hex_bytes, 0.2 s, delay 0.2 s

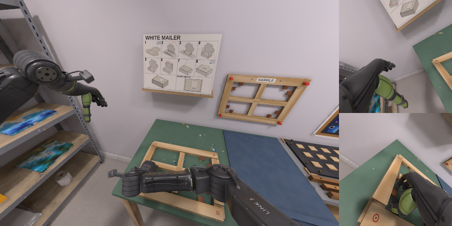R -110 584 312, 1 100 9, 24 -9 97, 12, tips 18 28 107, 18 66 108, 6 44 67, -10 42 58, -22 41 52. L -306 252 405, 0 100 1, -5 1 -100, 96, tips 15 12 123, 21 -106 124, 4 -106 125, -13 -107 122, -28 -104 102. Base. Camera 589, 0 54 84, 100 0 0

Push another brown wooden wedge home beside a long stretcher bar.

80280D772800800800E048008008008008008008007FF8108017E68337F980481D800800800800800800000800800800800800800800800800800800800800800800800800800
